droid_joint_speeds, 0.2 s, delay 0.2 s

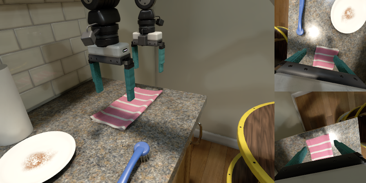R joints -1 35 13 82 -18 67 -67, 659 -83 121, 0 1 -100, -100 5 0, 110. L joints 10 28 14 87 -17 66 -83, 633 190 136, 0 -1 -100, 100 -5 0, 110. Camera 322 557 369, 48 -76 -45, -86 -50 -7

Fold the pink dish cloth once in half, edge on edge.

done
